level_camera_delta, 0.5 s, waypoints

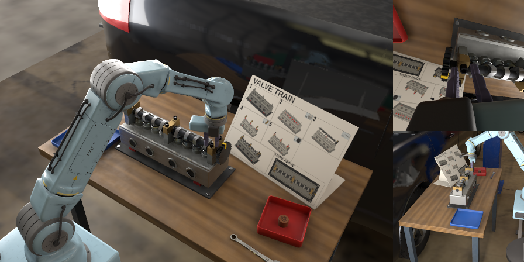R 57 835 940, 0 100 0, -98 0 20, 21. Base. Camera 1030, 0 64 77, 100 0 0

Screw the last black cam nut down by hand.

R497501511500372500500 B500500500
